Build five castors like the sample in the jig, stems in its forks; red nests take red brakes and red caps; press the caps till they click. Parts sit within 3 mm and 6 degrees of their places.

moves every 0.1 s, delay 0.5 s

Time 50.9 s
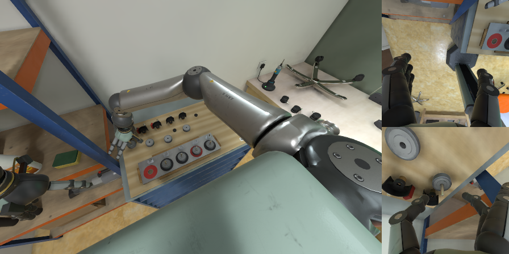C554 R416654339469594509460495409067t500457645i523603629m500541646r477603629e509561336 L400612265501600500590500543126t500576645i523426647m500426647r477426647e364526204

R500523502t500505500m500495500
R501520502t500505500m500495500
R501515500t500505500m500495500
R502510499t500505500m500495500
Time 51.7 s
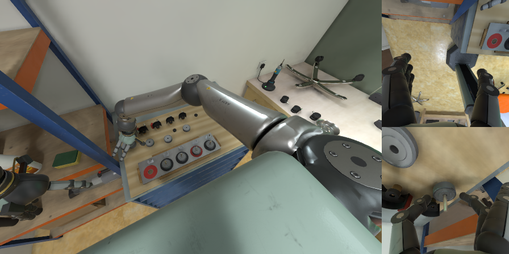C554 R416665340469595509461495408054t500463645i523602629m500535646r477603629e507567334 L400612265501600500590500543126t500576645i523426647m500426647r477426647e364526204

Rt500503499i500497502m500494498r500497503
R502498499i500495504r500495505
R502494499t500505499i500495504m500493499r500494505
R503489498i500494505m500494499
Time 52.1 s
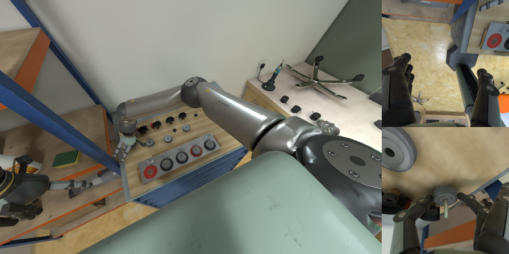C554 R415667340469595509461496408047t500467645i523602629m500531647r477603629e507568334 L400612265501600500590500543126t500576645i523426647m500426647r477426647e364526204

R508483491500501501500i500494505r500496503
R516478483500502500500i500494504r500496503
R525478474500504500500i500497502r500496503
R532480465500505500500e518491511
R535484461500505500500i500498501r500497502e516492509
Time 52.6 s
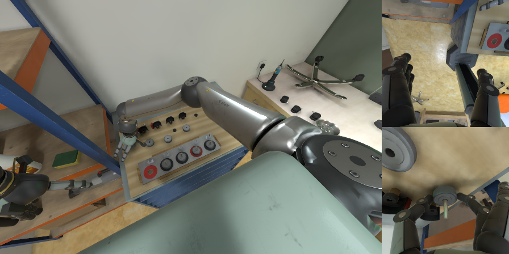C554 R416665340468594509460495408046t500467645i523598633m500530646r477598634e508567334 L400612265501600500590500543126t500576645i523426647m500426647r477426647e364526204

R536488460500506500500
R537493458500506500500
R537497459500505500500
R534503462499504499500i500499500r500498501
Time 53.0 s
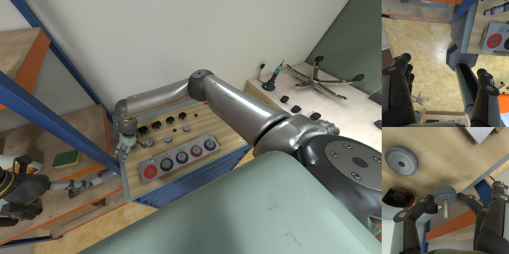C554 R424657331469594510456495410046t500467645i523591638m500530646r477593637e516563340 L400612265501600500590499543126t500576645i523426647m500426647r477426647e364526204

R529508468499503499500e498507498
R520509477500502500500
R512508487
R506505494
